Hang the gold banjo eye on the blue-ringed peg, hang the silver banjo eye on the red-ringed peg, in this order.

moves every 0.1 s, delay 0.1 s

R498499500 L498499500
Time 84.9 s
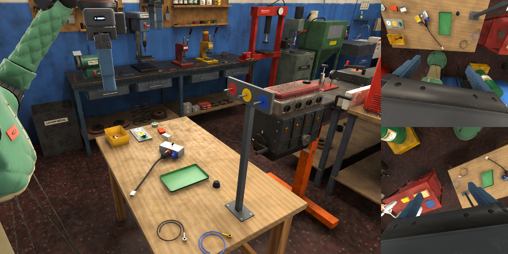C526 R459534371500600500465500594110e350499309 L466521510500600500535500406110e357489572

R497503498
R495510496
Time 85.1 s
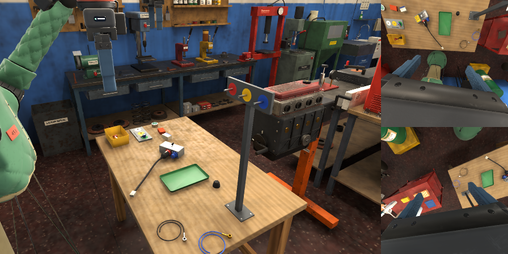C526 R459534371500600500465500594110e350499309 L466521510500600500535500406110e357489572

R493519491500499500500
R491528486500497500500
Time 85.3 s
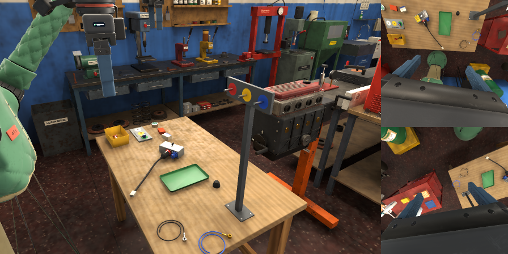C526 R458537370500600500465500594110e349501307 L466521510500600500535500406110e357489572

R489537481500493500500e501528477
R488544478500490500500e500534473
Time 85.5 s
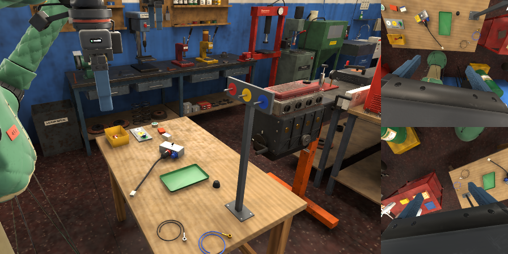C526 R456544366500600500462500593110e348505303 L466521510500600500535500406110e357489572

R488550476500486500500e501542469
R488551477500483500500e502547468
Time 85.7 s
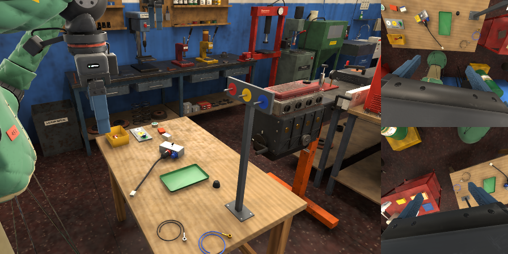C526 R454554362500600500455500589110e347512298 L466521510500600500535500406110e357489572

R489552478500480500500e502547471
R491553481499480500500e502543476
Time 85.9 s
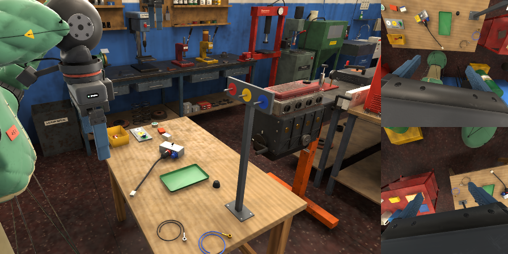C526 R452565357500600501444499583110e346522291 L466521509500600500535500406110e357489572

R493554484499480500500e503538481
R496555487499480500500e504534484
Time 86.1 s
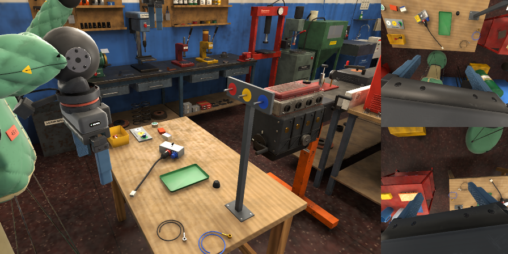C526 R451576353500600500433500574110e345530285 L466521509500600500535500406110e357489572

R500555490500480500500e509532487
R505555495500480500493e515527491
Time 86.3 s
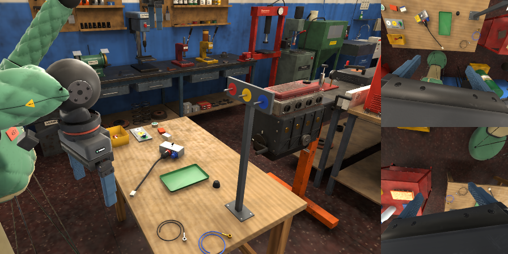C526 R451587350500600500423500563110e344537282 L466521510500600500535500406110e357489572

R511555500499480500500
R515553506499481499487 L499499501
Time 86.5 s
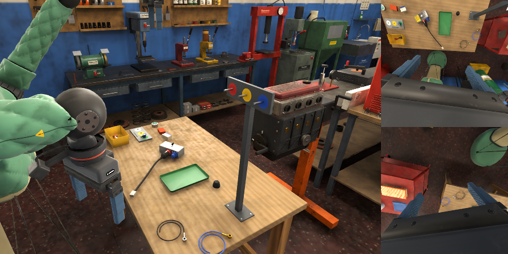C526 R452599349499600500414499551103e345543280 L466521510500600500535500406110e357489572

R520551513500480499500
R523547518500480500492
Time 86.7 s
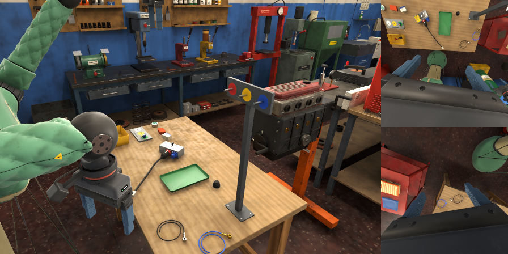C526 R456611350500600500408500539095e350547279 L466521510500600500535500406110e357490572

R527542522500481500500
R529539527500481499493 L497498501
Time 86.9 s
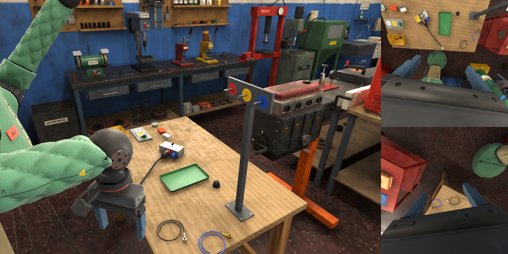C526 R462621354499600500403499525087e359555278 L466521510500600500535500406110e357490572

R529533528500482499500
R527526527500484499500
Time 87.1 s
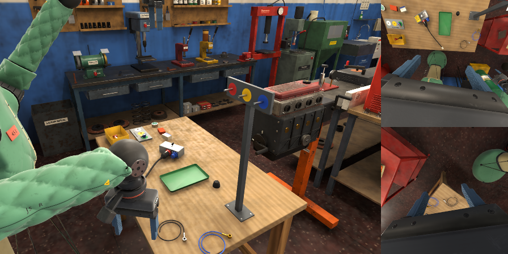C526 R468629360500600500401500512080e369565278 L466521510500600500535500406110e357489572

R526523526500485500492
R527520527500485499500
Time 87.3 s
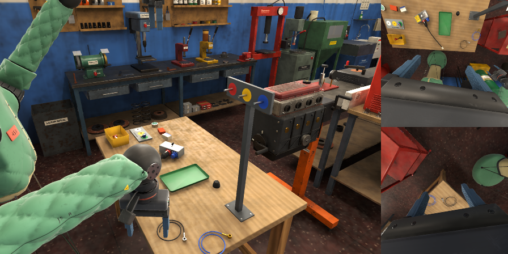C526 R474634365500600500400500501073e378578279 L466521510500600500535500406110e357489572

R528519529500484499500e548582526
R529519532499483499492
